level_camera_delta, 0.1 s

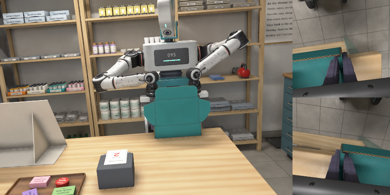R 7 474 1314, -2 100 -1, 100 2 1, 9. L 228 472 1320, 3 100 0, 100 -3 1, 9. Base. Camera 497, -2 23 97, 100 7 0

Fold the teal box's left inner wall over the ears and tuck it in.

R498509502502500502497 L498505499500500499499 B500500500
